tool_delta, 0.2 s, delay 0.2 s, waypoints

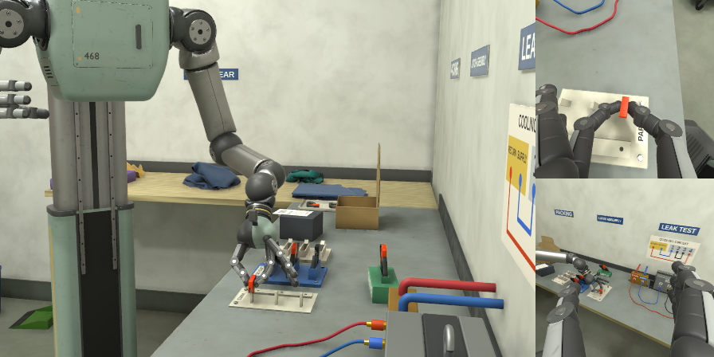R -422 42 1083, 99 7 14, 15 -20 -97, 126, tips 0 -75 145, 23 74 147, 0 74 147, -23 74 147. L -31 423 1276, -7 76 -65, -98 5 17, 2, tips 0 11 144, 23 -95 136, 0 -9 146, -23 -92 138. Base. Camera 477, 0 15 99, 100 0 0

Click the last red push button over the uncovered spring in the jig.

R500500500500500500500 L496471443500501500498t500473484i500512507m500540470r500507504 B500500500
